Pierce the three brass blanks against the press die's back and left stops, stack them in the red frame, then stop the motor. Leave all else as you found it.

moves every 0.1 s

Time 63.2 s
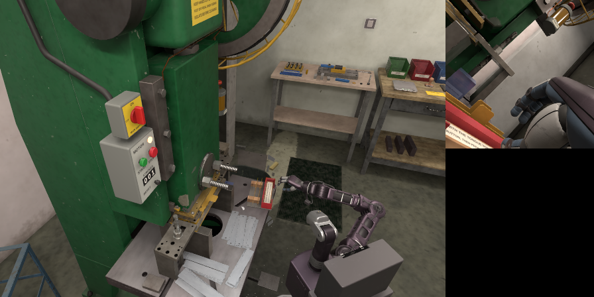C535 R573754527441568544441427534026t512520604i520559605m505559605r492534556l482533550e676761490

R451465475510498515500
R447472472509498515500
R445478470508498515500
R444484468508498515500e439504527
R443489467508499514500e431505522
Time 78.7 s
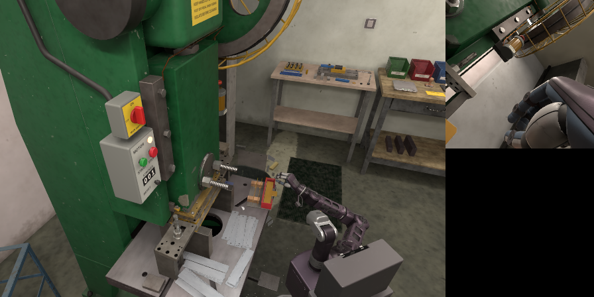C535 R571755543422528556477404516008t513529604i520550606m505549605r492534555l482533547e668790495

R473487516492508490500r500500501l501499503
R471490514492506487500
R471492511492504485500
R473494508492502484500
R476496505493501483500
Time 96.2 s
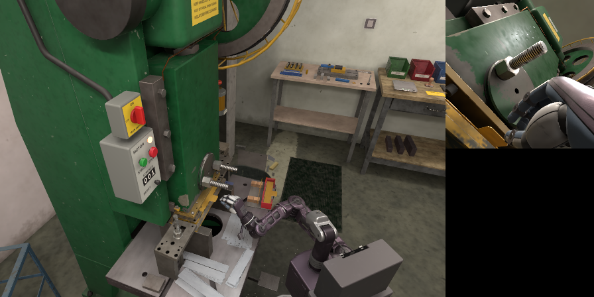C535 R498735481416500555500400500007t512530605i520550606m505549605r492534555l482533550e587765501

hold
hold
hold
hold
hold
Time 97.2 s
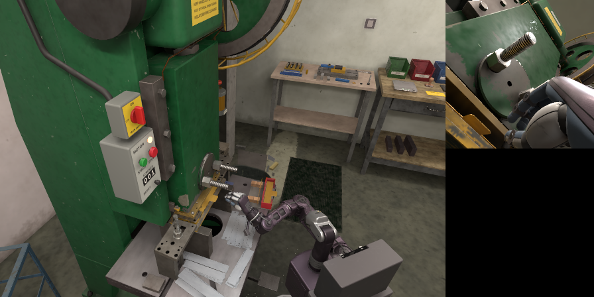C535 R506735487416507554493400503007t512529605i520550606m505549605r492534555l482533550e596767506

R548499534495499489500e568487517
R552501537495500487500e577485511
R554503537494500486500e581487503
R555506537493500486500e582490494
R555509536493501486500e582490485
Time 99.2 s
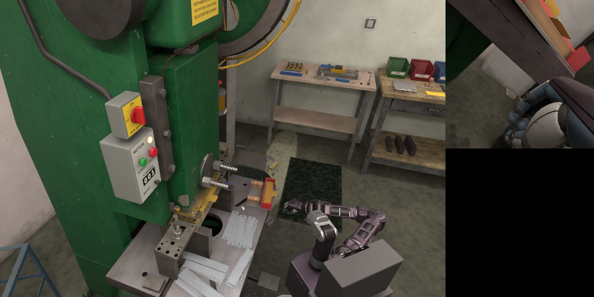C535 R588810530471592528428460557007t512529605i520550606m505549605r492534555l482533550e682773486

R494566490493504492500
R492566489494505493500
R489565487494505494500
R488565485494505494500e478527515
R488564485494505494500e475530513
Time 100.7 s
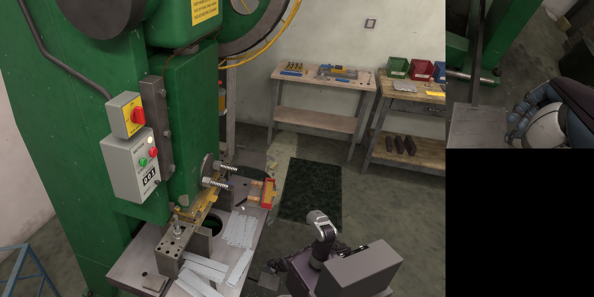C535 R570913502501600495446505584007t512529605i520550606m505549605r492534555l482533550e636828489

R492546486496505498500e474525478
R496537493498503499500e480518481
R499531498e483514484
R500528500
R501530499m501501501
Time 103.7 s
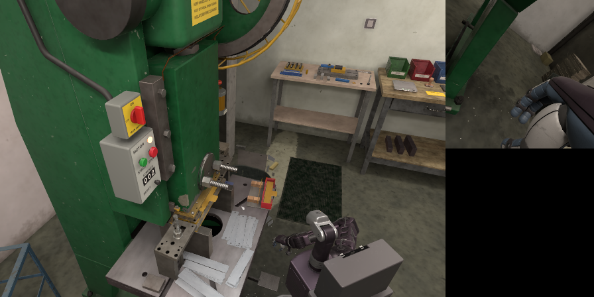C535 R581865518491599512432485572027t512520605i520559606m505559605r492534555l482533550e662798497

R513435517506495505500
R511437516506494505500e528462488
R510437515506495505500
R509436514506495506500
R508436513506495507500
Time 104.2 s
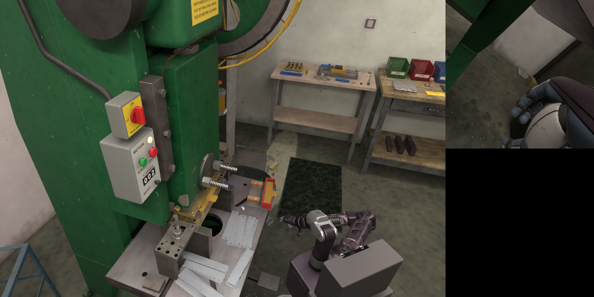C535 R587829526480595522428470563027t512520605i520559606m505559605r492534555l482533550e677779490

R506435512507495507500
R504436510507496507500
R501436509507496508500
R498435507507496509500e507484490
R493436504507496510500e504484494
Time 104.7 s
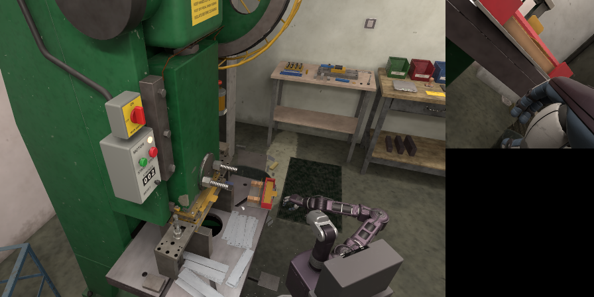C535 R588793532464588532429452552027t512520605i520559606m505559605r492534555l482533550e683770484

R488436500508496510500
R483438497509496511500
R477441493509496512500
R470445489509496513500
R462450484509496514500
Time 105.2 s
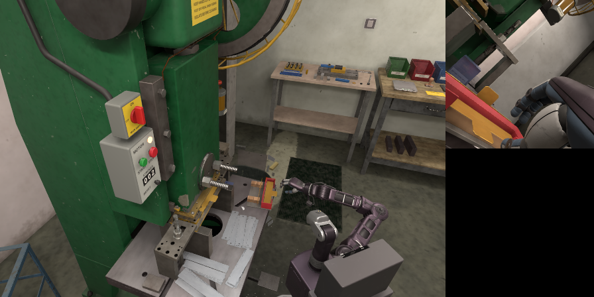C535 R578759529444572542438431537027t512520605i520559606m505559605r492534555l482533550e679762487

R457457479509497515500e475490520
R452465475509497515500e467493524
R447472472509497515500e458499529
R444479470509498515500e447502531
R443484469508499515500
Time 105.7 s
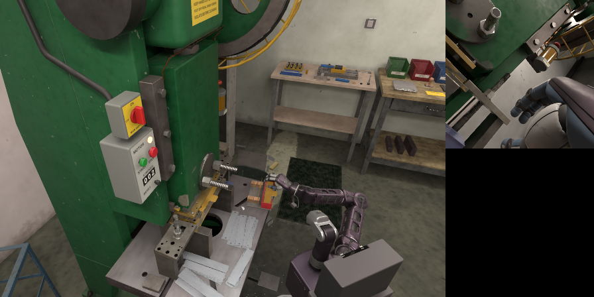C535 R552740516426547549458412521027t512520605i520559606m505559605r492534555l482533550e657758502

R442488466508499514500
R442492465507500514500e425509518
R443496465507500514500e424509509
R443499464506500513500e422513501
R443501463506500513500e423516493
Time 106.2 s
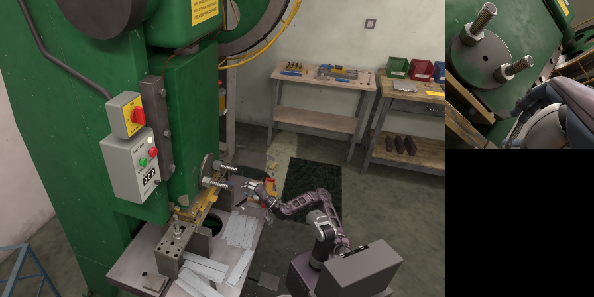C535 R521734497417520553481402508027t512520605i520559606m505559605r492534555l482533550e616763510

R447502465506500512500e431515486
R456503470505501511500e444517484
R467503477503501508500
R476503484502500506500
R483502489502500504500e485497492
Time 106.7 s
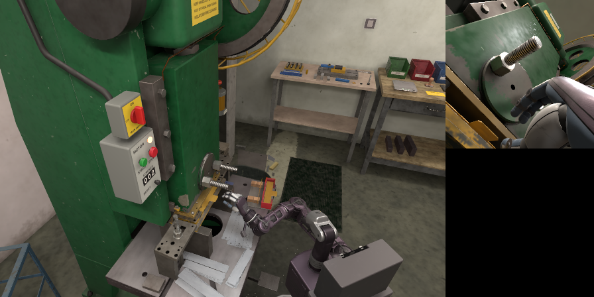C535 R500734483416502554499400501027t512520605i520559606m505559605r492534555l482533550e588770502

hold
hold
R499501501
hold
hold
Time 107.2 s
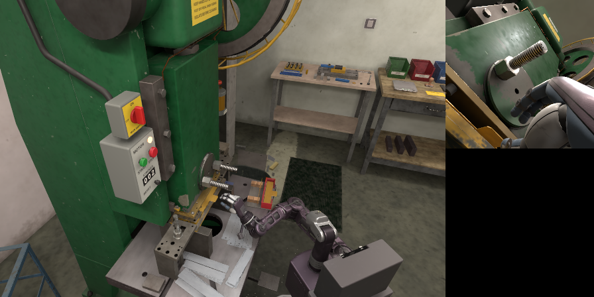C535 R498734481416500555500400500027t512520605i520559606m505559605r492534555l482533550e586768501

hold
hold
hold
hold
hold
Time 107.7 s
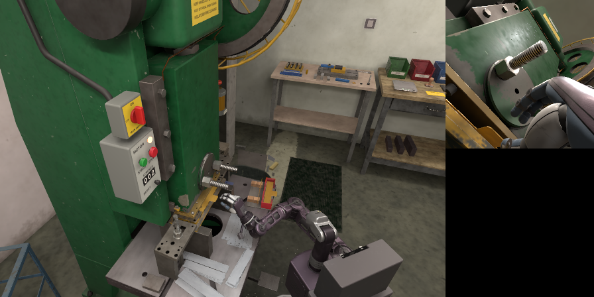C535 R498734481416500555500400500027t512520605i520559606m505559605r492534555l482533550e586768501

hold
hold
R492503504500496500500t500505500i500494500m500495500e503494501
R485504507500493500500e505491502
R484504508500494500500t500505500i500494500e503493501
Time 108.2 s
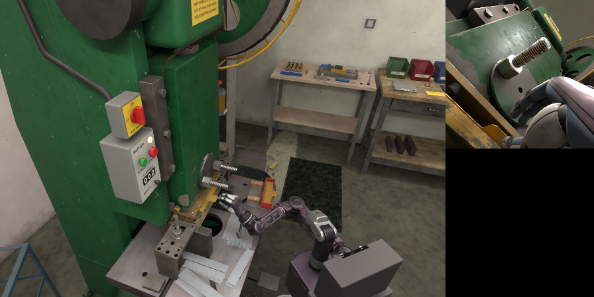C535 R495735483414500550500400500020t512523605i520555606m505556605r492534555l482533550e587767501

R485503507t500505500i500494500m500495500
R485502505500499499500t500505500i500494500
R486501505t500505500i500494500m500495500
R491501503t500505500i500493500m500495500
Rt500505500i500493499m500495500
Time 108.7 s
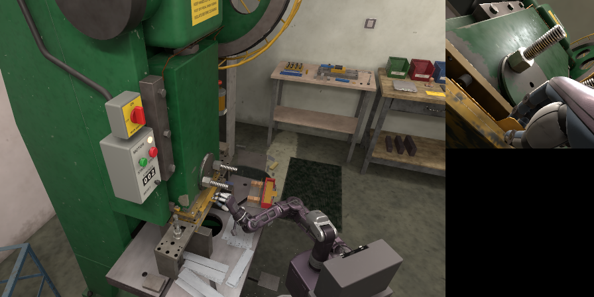C535 R489735485412500548500400500005t513530605i520547606m505549605r492534555l482533550e585766500

Rt500505500i500495499m500495500
Rt500505500m500495500
Rt500503499m500500499
R500500500t502516493i497490496m500495496r500500499l501500499
R507499497t504529484i495483492m499488492r500500497l501500498
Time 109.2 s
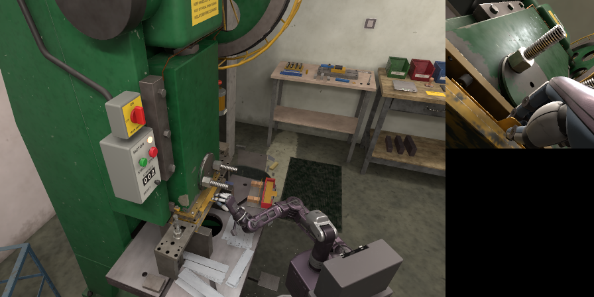C535 R489735485412500548500400500000t513534605i521544606m505545604r492534555l482533550e585766500

R516497494t506536476i493479488m498484490
R524494494499500499500t505534478l501500498
R529492497499500498500i494479488m499485491r500500498l500500498
R537488506498500495500r500500498
R544486516497500493500i494480489r500500498l500500498
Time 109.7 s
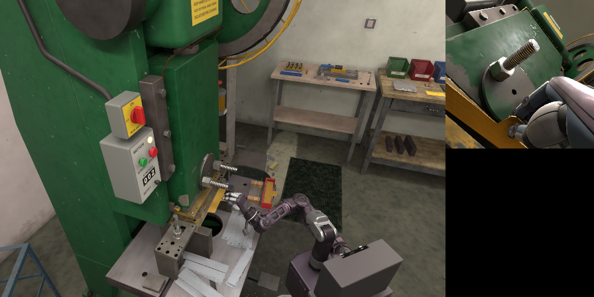C535 R503731484412504548496400502000t512536604i520542605m505544604r492534551l482533546e595764505

R547488522497499492500e558484515
R545493525498499492500i494480489r500500498l500501498e563486511
R545496528498498493500e566492506
R544499530497498494500e568498502
R543503532497498494500r500501498l500501499e568503497
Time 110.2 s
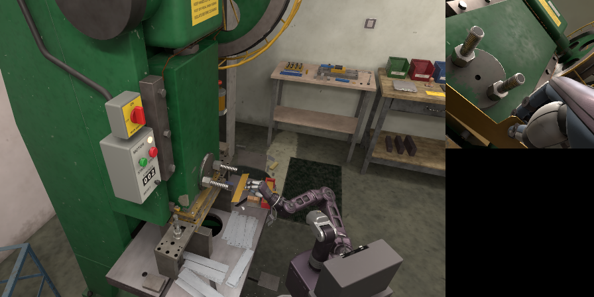C535 R529728497413518545483402506000t512536604i520542605m505544604r492534549l482534544e628759509

R542507534498498494500e567506491
R541510535498498494500
R539513535498498495500
R536517535499497496500
R534521535499497496500t507533479r500501499l500501499
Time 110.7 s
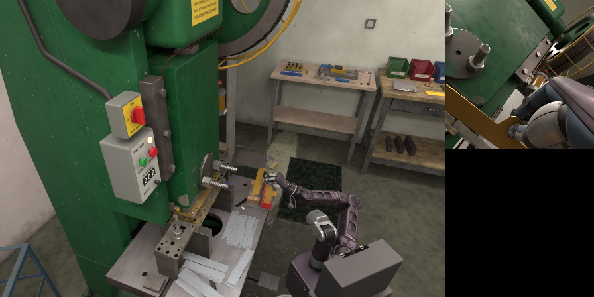C535 R551734515413527540474404508000t512536604i520542605m505545604r492535547l482534543e658765503

R533526535499498496500
R531530533499498497500
R525535529499497499500
R520538525
R512534518500498500500
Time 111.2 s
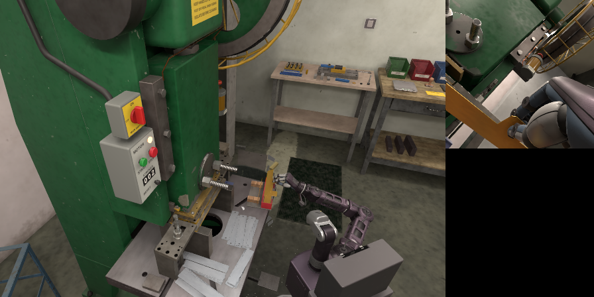C535 R567751531412531536470405509000t512536604i520542605m505544604r492536547l481535542e672780495

R505525511
R501514505
hold
hold
hold
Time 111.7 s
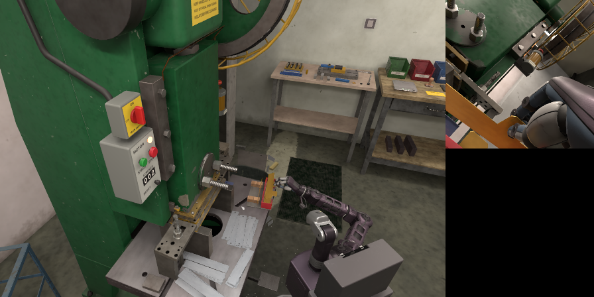C535 R569757533412531535470405508000t512536604i520542605m505544604r492536547l481535542e672787493

hold
hold
hold
hold
hold
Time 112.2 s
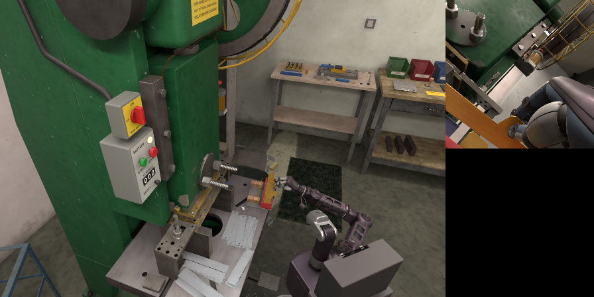C535 R569757533412531535470405508000t512536604i520542605m505544604r492536547l481535542e672787493

hold
hold
Ri493479488
hold
hold
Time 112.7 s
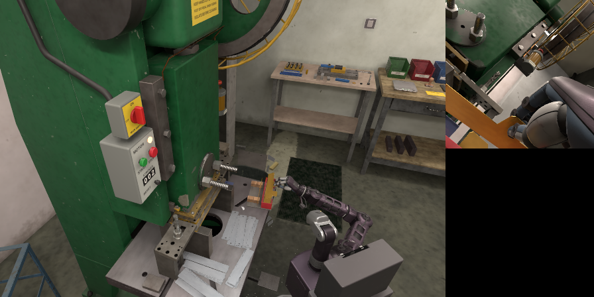C535 R569757533412531535470405508000t512536604i520542605m505544604r492536547l481535542e672787493

hold
hold
hold
hold
hold
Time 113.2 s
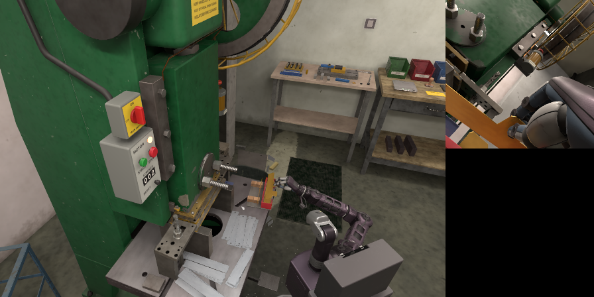C535 R569757533412531535470405508000t512536604i520542605m505544604r492536547l481535542e672787493

hold
hold
hold
hold
hold
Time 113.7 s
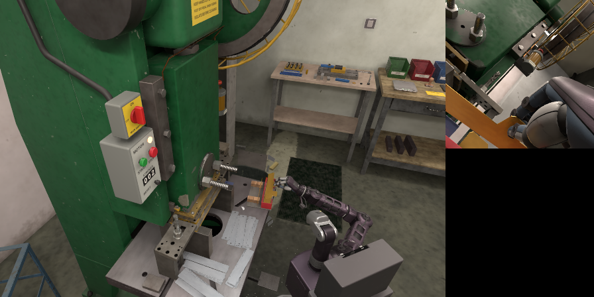C535 R569757533412531535470405508000t512536604i520542605m505544604r492536547l481535542e672787493

hold
hold
hold
hold
hold
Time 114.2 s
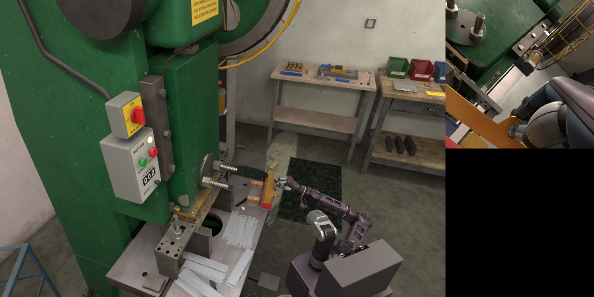C535 R569757533412531535470405508000t512536604i520542605m505544604r492536547l481535542e672787493

R498504500496502501500
R498509499493504502500
R498513499494503501500
R498515500
R498516500499501500500
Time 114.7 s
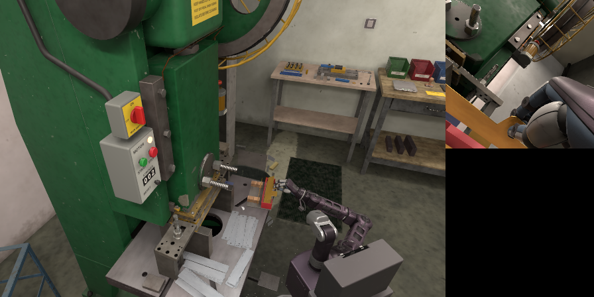C535 R569762533412532536472405516000t512536604i520542605m505544604r492536547l481535542e672790492

R499516500
R499516500500500500500
R499514501
R499509501
hold
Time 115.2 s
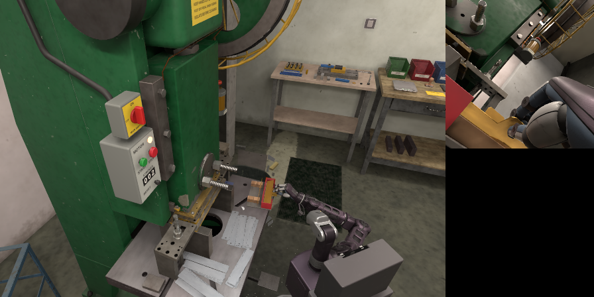C535 R569769533412532536472405517000t512536604i520542605m505544604r492536547l481535542e672797491

hold
Rt508533479i493478487
hold
hold
hold
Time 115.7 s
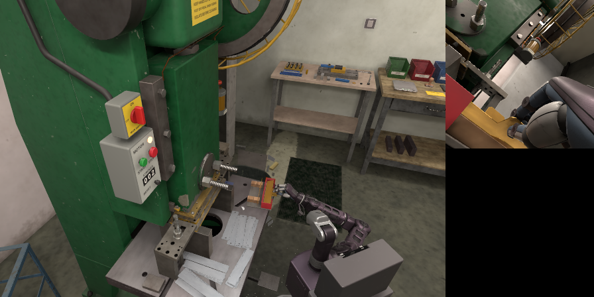C535 R569769533412532536472405517000t513536604i520542605m505544604r492536547l481535542e672798491

Rt507531481i494480489m499485492
Rt503516492i497489495m499493496
Rt500499500i500501500m501500500
Rt500498500i500503500m501502500
Rt500497500i500505500m501505500
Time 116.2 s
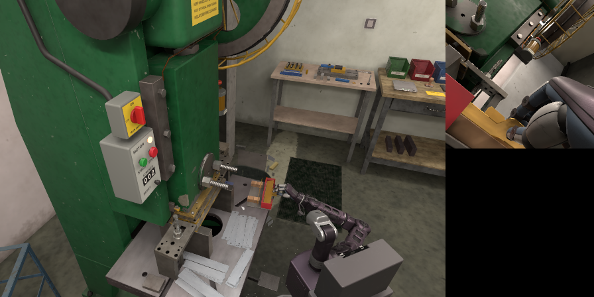C535 R569769533413532536472405517000t512533604i520544606m505545605r492536547l481535542e672797491

Rt500497500i500504500
hold
Rm499500500
hold
Rm500499500
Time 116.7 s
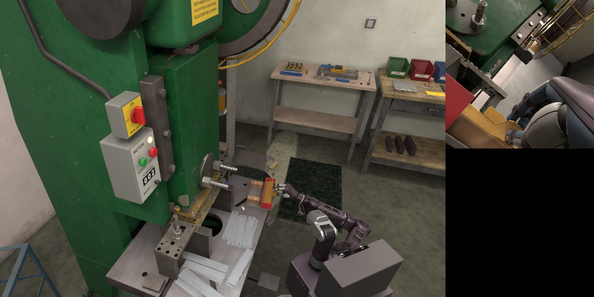C535 R569769533413532536472405517006t512530604i520548606m505549604r492536547l481535542e672797491

hold
hold
hold
R503501499
R509501498
